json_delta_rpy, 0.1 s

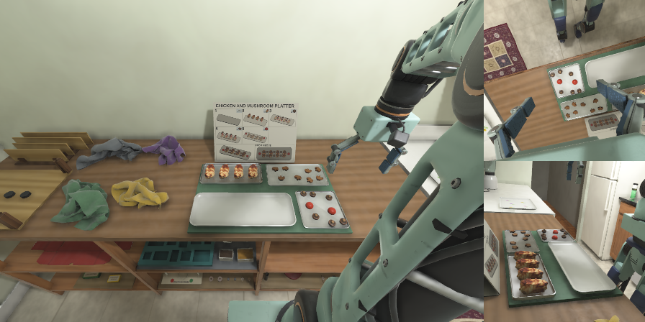R 376 -184 1186, 0 0 -100, 0 100 0, 136. Base. Camera 2 134 1569, 73 0 -68, 1 -100 0

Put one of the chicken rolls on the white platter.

{"arm": {"position": {"x": 13.0, "y": 24.1, "z": -8.9}, "rotation": {"roll": 0.0, "pitch": 0.0, "yaw": 0.2}, "grip": 0.72}}
